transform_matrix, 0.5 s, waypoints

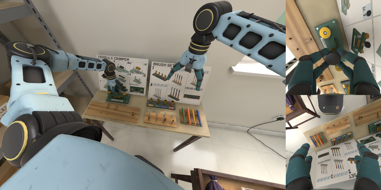R 488 46 368, 0 0 -100, 0 100 0, 112, tips 19 -66 131, 19 66 131, -19 66 131, -19 -66 131. L 432 466 106, 0 0 -100, 100 2 0, 17, tips 19 16 131, 19 -18 131, -19 -17 131, -19 16 131. Base. Camera 120 41 661, 53 32 -78, 51 -86 0
right matrix: -1.000 0.000 -0.002 0.488 0.000 1.000 -0.002 0.046 0.002 -0.002 -1.000 0.368; gripper: 0.112; thumb: 0.019 -0.066 0.131; index: 0.019 0.066 0.131; middle: -0.019 0.066 0.131; ring: -0.019 -0.066 0.131
left matrix: -0.020 1.000 -0.002 0.432 1.000 0.020 -0.003 0.466 -0.003 -0.002 -1.000 0.106; gripper: 0.017; thumb: 0.019 0.016 0.131; index: 0.019 -0.018 0.131; middle: -0.019 -0.017 0.131; ring: -0.019 0.016 0.131
base: 0.000 0.000 0.000

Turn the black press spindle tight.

right matrix: -1.000 0.000 -0.001 0.487 0.000 1.000 -0.002 0.046 0.001 -0.002 -1.000 0.368
left matrix: -0.390 0.921 -0.004 0.431 0.921 0.390 -0.002 0.466 -0.001 -0.004 -1.000 0.106; gripper: 0.029; thumb: 0.019 0.023 0.131; index: 0.019 -0.025 0.131; middle: -0.019 -0.024 0.131; ring: -0.019 0.024 0.131
